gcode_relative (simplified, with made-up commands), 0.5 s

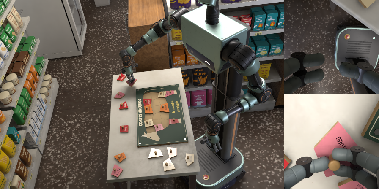R 319 -566 884, -1 0 -100, 10 100 0, 2, tips 0 -11 129, 12 8 131, -12 9 130. L 248 257 900, 0 0 -100, 0 -100 0, 18, tips 0 18 129, 12 -17 131, -12 -17 131. Base. Camera 965 987 2375, -30 -65 -70, -84 52 -12

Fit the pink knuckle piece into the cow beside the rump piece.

T1 G91 G1 X-18.4 Y106.2 Z2.9 A1.2 B0.4 C15.3 S0.0
T1 M100 (thumb) 0.0 1.2 -0.5
T2 G91 G1 X0.0 Y0.0 Z0.0 A0.0 B0.0 C0.0 S18.2
